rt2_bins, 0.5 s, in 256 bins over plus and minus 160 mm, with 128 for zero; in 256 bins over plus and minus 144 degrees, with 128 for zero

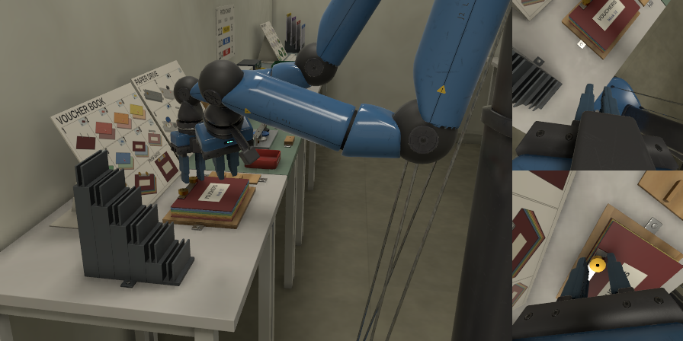R 543 -335 62, 0 0 -100, -88 -48 0, 32. L 445 -18 194, 0 -53 -85, -94 -28 18, 16. Base. Camera 415 933 533, -3 -94 -34, -100 3 0

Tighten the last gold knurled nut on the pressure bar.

0 128 128 128 128 128 111 212 128 128 128 128 128 128 213 128 128 128
